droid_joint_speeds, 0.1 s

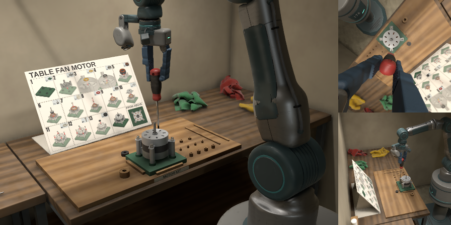R joints -4 12 90 -1 76 64, 535 29 276, 2 -1 -100, 86 51 1, 31. Torso joints 52. Base. Camera -441 611 579, 78 -51 -35, -56 -83 -2

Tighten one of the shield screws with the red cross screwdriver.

[0.07, 0.01, -0.02, -0.01, 0.04, 2.14, 0.75, 0.000, 0.000, 0.000, 0.00]
